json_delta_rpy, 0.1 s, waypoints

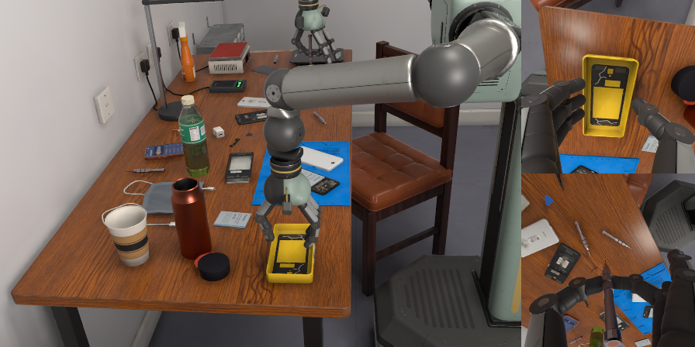R 465 -293 214, -1 0 -100, -86 51 0, 5, tips 0 -13 129, 23 81 144, 0 10 131, -23 81 144. L 479 468 87, 1 2 -100, 100 1 1, 60, tips 0 40 145, 23 -37 146, 0 -37 147, -23 -39 147. Base. Camera 369 1398 770, 15 -86 -49, -99 -12 -8

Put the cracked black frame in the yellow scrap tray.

{"right": {"position": {"x": 0.4, "y": -0.8, "z": -0.4}, "grip": 0.00, "thumb": {"thumb_x": 0.0, "thumb_y": 21.9, "thumb_z": -18.0}, "index": {"index_x": 0.0, "index_y": 0.5, "index_z": -0.4}, "middle": {"middle_x": 0.0, "middle_y": -33.0, "middle_z": -30.1}, "ring": {"ring_x": 0.0, "ring_y": 0.5, "ring_z": -0.4}}, "left": {"position": {"x": 0.4, "y": 0.2, "z": 4.3}, "rotation": {"roll": -1.0, "pitch": -0.1, "yaw": 0.0}, "grip": 0.47, "thumb": {"thumb_x": 0.0, "thumb_y": -1.2, "thumb_z": 0.0}, "index": {"index_x": 0.0, "index_y": -0.4, "index_z": 0.0}, "middle": {"middle_x": 0.0, "middle_y": -0.4, "middle_z": 0.0}, "ring": {"ring_x": 0.0, "ring_y": 1.0, "ring_z": 0.0}}, "base": {"forward": -0.2, "left": 0.0, "turn_left": 0.0}}
